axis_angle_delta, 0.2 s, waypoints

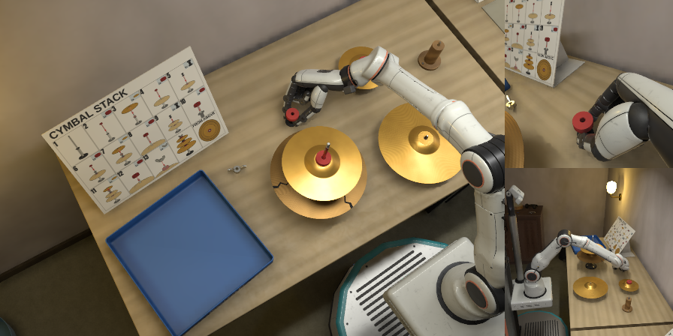R 735 123 22, -18 59 -79, 96 30 0, 4, tips 21 48 176, 23 81 179, 9 64 89, -14 61 79, -31 60 72. Camera 253 585 1335, 29 -20 -94, -55 -83 0

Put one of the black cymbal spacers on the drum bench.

position: 0.0 0.0 -0.1; rotation: -0.45 0.70 -0.55 0.2; gripper: 0.5; thumb: 0.0 -0.2 0.0; index: -0.1 0.0 0.0; middle: 0.0 0.0 0.0; ring: 0.0 0.0 0.0; little: 0.1 -0.1 0.1
